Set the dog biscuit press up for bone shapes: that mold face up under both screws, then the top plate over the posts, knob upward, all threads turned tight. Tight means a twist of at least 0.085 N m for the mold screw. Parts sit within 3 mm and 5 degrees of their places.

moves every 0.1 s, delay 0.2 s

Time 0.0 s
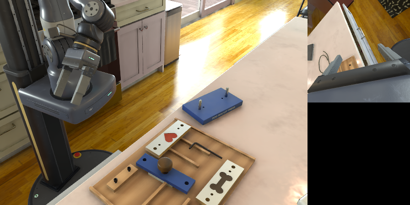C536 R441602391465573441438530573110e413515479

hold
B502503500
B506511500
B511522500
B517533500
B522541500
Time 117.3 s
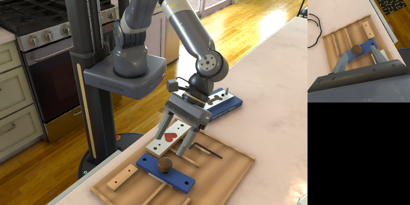C536 R505629371451575456433500574070e502539459

R499506500
R500502501
hold
hold
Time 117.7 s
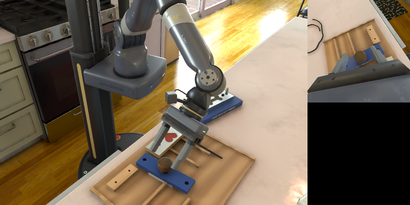C536 R503633368448572453433500574070e503541456

hold
hold
hold
R499499501
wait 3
R499502501500500500488
R499505500
R500508500
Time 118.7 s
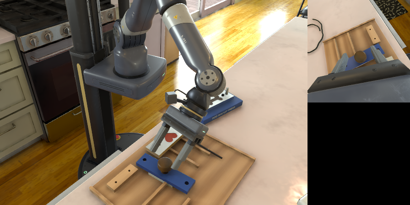C536 R503633368448572453433500574070e503541456

R500511500
R499513500
R499513500
R500510500
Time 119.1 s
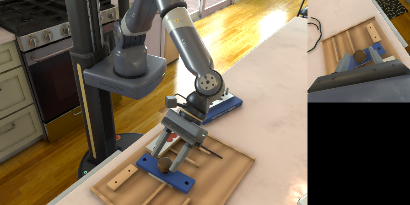C536 R504638368448572453433500574058e504544454

R500506501
hold
hold
R499499501500500500460
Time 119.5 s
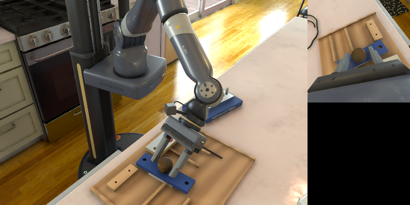C536 R503642367448572453433500574058e504545453

R499499500500500500460
R499500500500500500460
R500500501500500500460
R500499501500500500460
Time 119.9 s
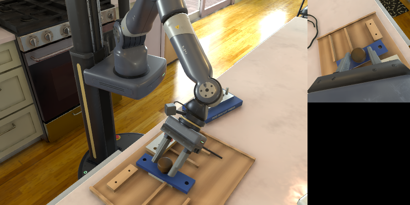C536 R503642367448572453433500574043e504545453

hold
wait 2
R500495501
R500488501
R500475500499499500500
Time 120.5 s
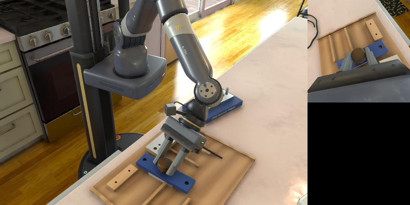C536 R503641368448572453433500574039e504545453

R500465501499497500500
R504458509500493500500
R508459519500489500500
R513472531499486500500
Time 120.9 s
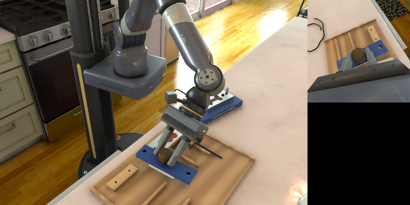C536 R504628369451572451429500570039e501538460

R516489539500483500500
R519497543500482500500
R520498545500481500500
R519499544500482500500
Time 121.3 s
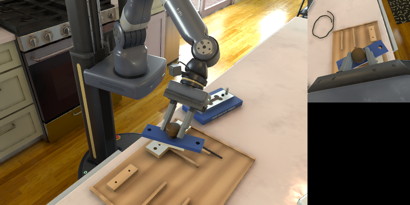C536 R512621384465572440414500550039e497526476

R519499544500482500500
R519499545500481500500
R520499545501481500500
R520499544501482500500
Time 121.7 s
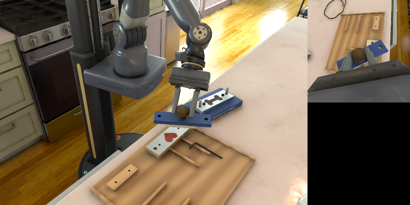C536 R521621404484571432403500524039e493520491

R520499544500482500500
R519499544500481500500
R519499544500481500500
R520499545500482500500
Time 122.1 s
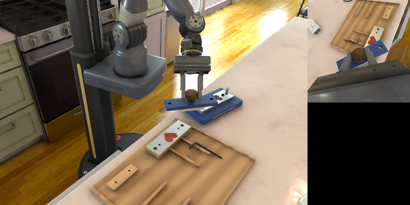C536 R529621423503572430400500495039e486516502

R519499542500483500500
R516502536500484499500
R512504527500487499500
R508506515500491500500
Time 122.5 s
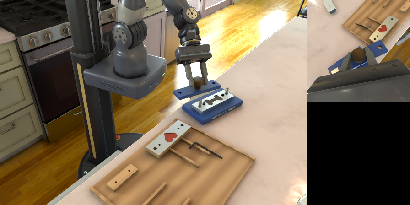C536 R538622442521572434405500469039e480515510

R504506506500495500500
R501504501
hold
R500499500500500500500
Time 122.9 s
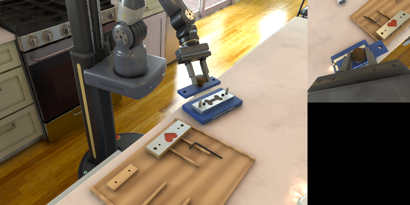C536 R540625446527572436408500461039e480515510

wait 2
R502499500
R505499500
R511499500
R515500500
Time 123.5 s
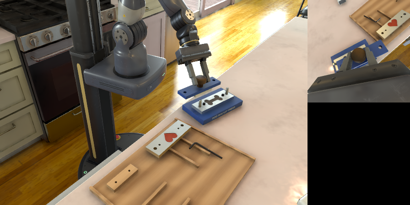C536 R541625446527572436408500461039e481515510

R521500500
R523500501500499500500
R521502501
R514505500
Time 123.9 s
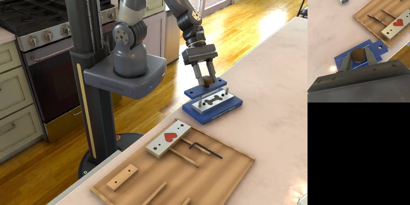C536 R549625446527572436408500461039e488516507

R507506500
R502505501
hold
hold
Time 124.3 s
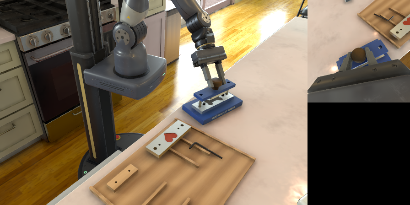C536 R554628446527572436408500460039e493517505

hold
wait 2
R499499499
hold
hold
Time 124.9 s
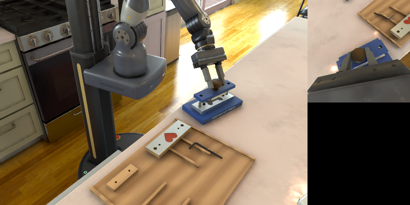C536 R554628446527572436408500460039e494517505

hold
R500500500
R500502500
R499504500
R499504501499500500500
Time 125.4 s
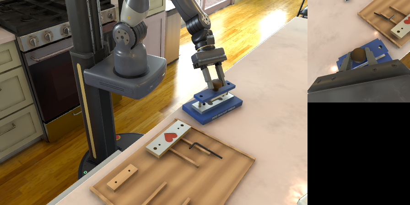C536 R554629446527572436408500460039e494517504

R499504500
R499504500
R499505500
R499505500
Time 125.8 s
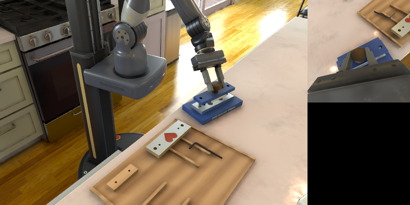C536 R554632446527571436408500460039e497518503

R499505500
R499504500
R499504500
R499504500
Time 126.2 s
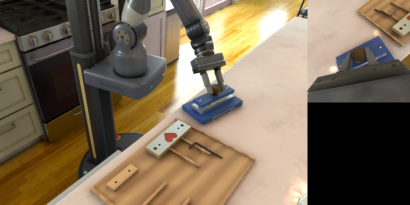C536 R554634446528571436408500460039e500519502

R499505500
R499507500
R499499500
hold
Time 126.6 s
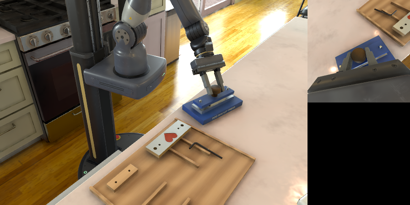C536 R554635446528571435408500460039e501519501

R500499499
hold
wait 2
R499500499500500500521
hold
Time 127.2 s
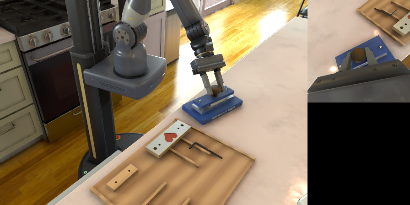C536 R554635446528571436408500460039e500519502

hold
R500500500
hold
hold
